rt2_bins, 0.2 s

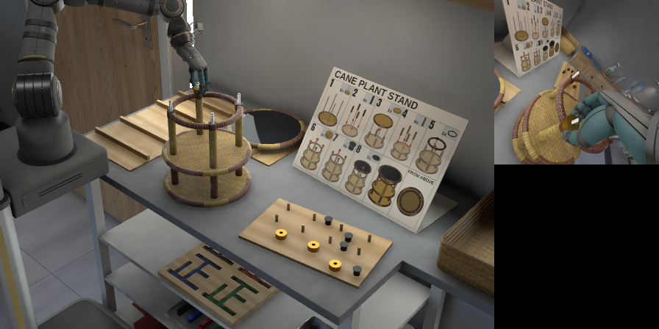R 414 -194 244, 0 0 -100, -23 -97 0, 23, tips 12 21 104, 18 57 105, 4 56 105. Base. Camera -664 -1351 1005, 62 57 -53, 68 -74 1

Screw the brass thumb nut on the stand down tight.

0 128 128 127 128 128 124 233 129 129 128 127 127 128 128 128 128 128 128 128
